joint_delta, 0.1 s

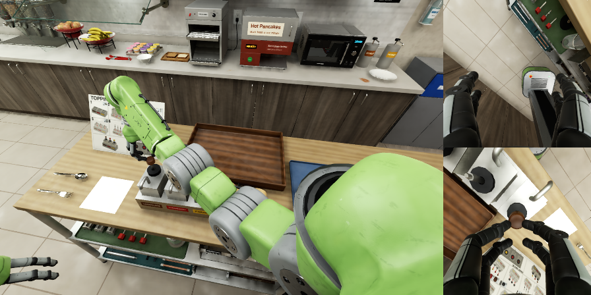R joints -9 51 29 31 122 146 39, 675 -103 249, -1 0 -100, -2 100 0, 17, tips 18 -17 146, 18 16 146, -18 17 146, -18 -16 146. L joints 17 -20 91 44 66 -155 138, 469 319 189, 0 0 -100, 0 -100 0, 126, tips 18 74 147, 18 -74 147, -18 -74 147, -18 74 147. Torso joints 815. Base. Head -35 45. Camera 101 -46 784, 58 -41 -71, -57 -82 0

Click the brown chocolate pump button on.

R500500500500500500500485t500506498i500494498m500493499r500506498
